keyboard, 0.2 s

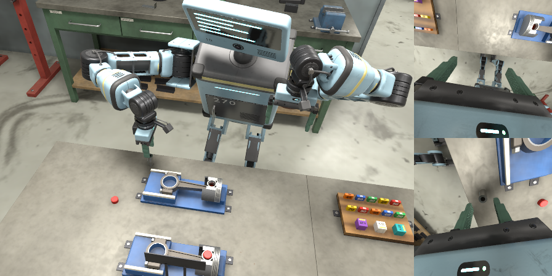R -172 838 797, 0 100 0, -14 0 -99, 47. L 276 623 721, 0 100 0, -97 0 24, 110. Base. Camera 1774, 3 70 72, 100 -5 0

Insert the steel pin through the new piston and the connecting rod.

R> f17
